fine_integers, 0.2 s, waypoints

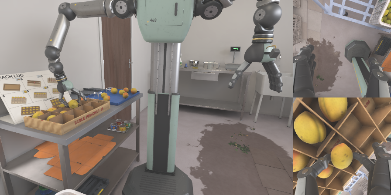R 185 -548 93, -17 24 -96, -54 79 29, 49, tips 0 -35 145, 23 78 145, 0 32 146, -23 77 146. L 432 364 304, 0 0 -100, 0 -100 0, 126, tips 0 76 145, 23 -74 147, 0 -74 147, -23 -74 147. Base. Camera 1098 89 421, -95 -17 -27, -18 98 2
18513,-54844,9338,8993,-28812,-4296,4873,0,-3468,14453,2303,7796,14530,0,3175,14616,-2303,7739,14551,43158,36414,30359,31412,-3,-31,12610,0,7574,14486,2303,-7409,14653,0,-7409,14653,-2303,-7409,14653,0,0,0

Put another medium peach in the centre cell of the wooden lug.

18086,-54341,6077,8838,-28876,-4200,3394,0,-2144,14174,2303,7789,14536,0,1340,14094,-2303,7731,14558,43069,36450,30387,31406,-7,-14,12610,0,7576,14485,2303,-7410,14652,0,-7410,14652,-2303,-7410,14652,-62,-1,4
